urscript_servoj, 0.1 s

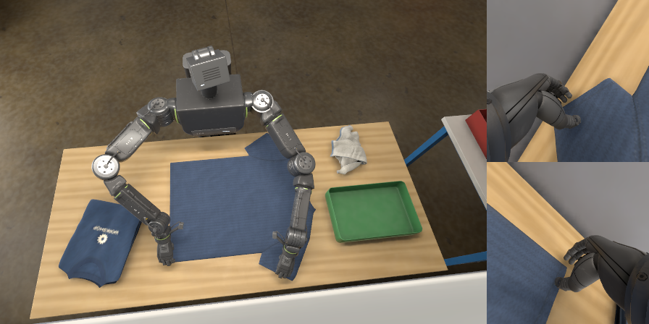R joints 94 45 -122 93 49 -41 75, 599 -231 41, 0 0 -100, 100 0 0, 36, tips 13 15 104, 18 64 105, 3 64 105, -10 64 102, -23 66 91. L joints 69 32 -77 52 80 -44 -8, 696 230 41, 1 0 -100, -91 42 0, 36, tips 12 -15 105, 18 -64 105, 3 -64 105, -10 -64 102, -23 -66 91. Torso joints 704. Base. Camera 803 46 1320, -44 6 -90, 11 99 1
servoj([1.6329, 0.7830, -2.1336, 1.6240, 0.8542, -0.7201, 1.3103]) # right
rq_move(140) # right
set_thumb([0.013, 0.015, 0.104]) # right
set_index([0.018, 0.064, 0.105]) # right
set_middle([0.003, 0.064, 0.105]) # right
set_ring([-0.010, 0.064, 0.102]) # right
set_little([-0.023, 0.066, 0.091]) # right
servoj([1.2079, 0.5606, -1.3361, 0.9090, 1.3882, -0.7626, -0.1400]) # left
rq_move(142) # left
set_thumb([0.012, -0.015, 0.105]) # left
set_index([0.018, -0.064, 0.105]) # left
set_middle([0.003, -0.064, 0.105]) # left
set_ring([-0.010, -0.064, 0.102]) # left
set_little([-0.023, -0.066, 0.091]) # left
set_torso([0.704])
set_base([0.000, 0.000, 0.0000])

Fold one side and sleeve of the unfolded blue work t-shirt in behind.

servoj([1.5993, 0.7705, -2.1286, 1.6074, 0.8210, -0.7113, 1.3356]) # right
rq_move(139) # right
servoj([1.1860, 0.5380, -1.3294, 0.8660, 1.3966, -0.7400, -0.1720]) # left
set_base([0.000, 0.000, -0.0003])
